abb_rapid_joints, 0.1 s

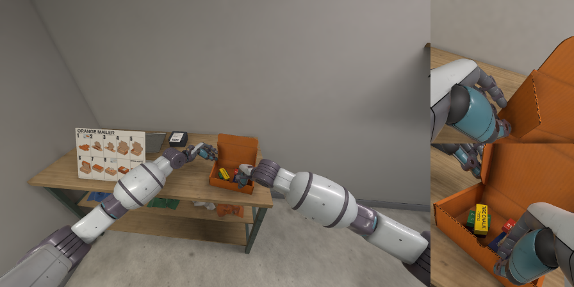R joints 57 45 -64 116 31 -68 64, 635 -81 911, -1 16 -99, 100 10 0, 0, tips 22 51 153, 28 70 155, 6 65 153. L joints 44 36 -38 97 52 -37 60, 770 63 972, 12 -81 -57, -99 -13 -2, 12, tips 21 -46 153, 30 -92 155, 6 -65 155. Torso joints 541. Base. Head 5 37. Camera 150 7 1534, 80 7 -60, 9 -100 0
T_ROB_R: MoveAbsJ [57.1,44.6,-63.5,115.6,30.8,-68.4,63.5], vmax, fine, tool0;
T_ROB_R: g_MoveTo 0.0;
T_ROB_R: Set_thumb [22.3,50.6,153.1];
T_ROB_R: Set_index [27.6,69.7,154.7];
T_ROB_R: Set_middle [6.0,65.3,152.8];
T_ROB_L: MoveAbsJ [43.8,36.0,-38.2,97.4,52.4,-36.8,60.1], vmax, fine, tool0;
T_ROB_L: g_MoveTo 11.8;
T_ROB_L: Set_thumb [20.6,-46.2,153.3];
T_ROB_L: Set_index [29.7,-91.7,154.8];
T_ROB_L: Set_middle [6.0,-65.1,154.6];
Set_torso [541.1];
Set_base [0.0,0.0,0.0];
Set_head [4.9,36.9];

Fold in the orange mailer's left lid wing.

T_ROB_R: MoveAbsJ [57.1,44.3,-63.8,115.3,31.0,-68.2,63.2], vmax, fine, tool0;
T_ROB_R: Set_thumb [24.6,76.4,142.3];
T_ROB_R: Set_index [28.6,50.9,147.4];
T_ROB_R: Set_middle [6.3,62.0,151.0];
T_ROB_L: MoveAbsJ [44.1,35.8,-38.5,97.3,52.8,-36.8,59.7], vmax, fine, tool0;
T_ROB_L: g_MoveTo 7.5;
T_ROB_L: Set_thumb [21.6,-50.3,153.3];
T_ROB_L: Set_index [29.7,-90.7,154.8];
T_ROB_L: Set_middle [6.0,-64.5,154.5];
Set_base [-0.1,0.0,0.0];
